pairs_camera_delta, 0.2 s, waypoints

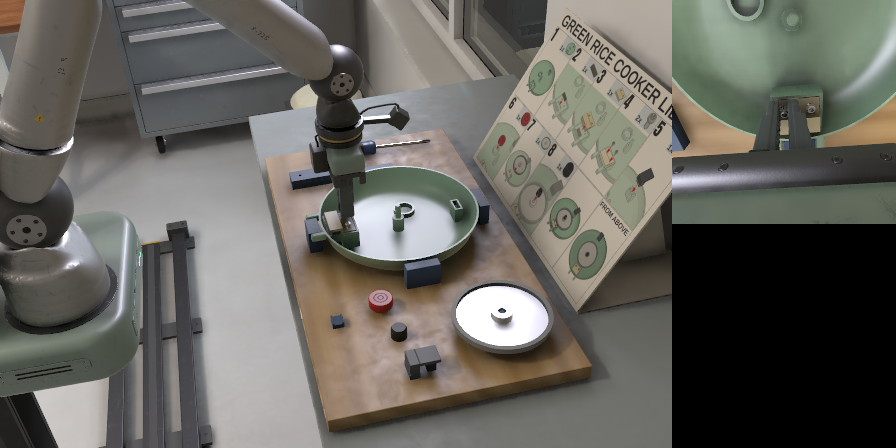R 15 -27 1202, 7 80 60, 19 58 -79, 8. Camera 778, -7 -80 -60

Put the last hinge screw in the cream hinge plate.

position x=+0 y=+0 z=+0 rotation rx=+0.0 ry=+0.0 rz=-0.1 grip=-3
